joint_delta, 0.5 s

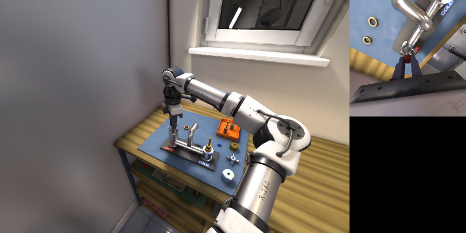R joints 35 105 -77 99 -73 100 -54, 712 146 145, 0 0 -100, -85 -52 0, 16. Torso joints 498. Base. Camera 255 22 526, 79 20 -58, 25 -97 0

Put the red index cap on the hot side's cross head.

R500500500499500501499535 B500500500
